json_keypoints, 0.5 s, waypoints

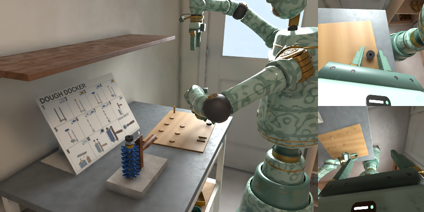R 495 -120 361, 0 0 -100, 0 -100 0, 110. L 369 57 33, -24 -59 -77, -93 37 0, 38. Base. Camera 179 1216 552, 34 -87 -36, -93 -36 -1
{"right": {"points": [495.4, -120.2, 481.0, 495.2, -55.2, 361.0, 495.2, -185.2, 361.0]}, "left": {"points": [397.1, 128.1, 125.7, 341.5, 67.6, 33.5, 395.7, 46.3, 33.2]}, "base": [0.0, 0.0, 0.000]}

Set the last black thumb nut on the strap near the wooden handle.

{"left": {"points": [396.9, 129.1, 117.2, 351.9, 64.6, 24.8, 385.7, 51.3, 24.7]}}
